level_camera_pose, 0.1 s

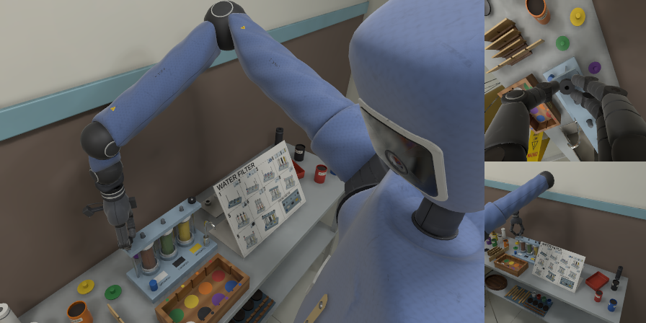R -335 748 634, 0 100 0, -31 0 95, 19, tips 0 -21 176, 15 20 178, -15 20 178. Base. Camera 1822, 1 58 81, 100 -2 0
R416687408500600500469500595019t500500500i500500500m500500500 B500500500

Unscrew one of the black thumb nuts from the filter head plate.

R416686409500600500469500595015t500502500i500499500m500498499
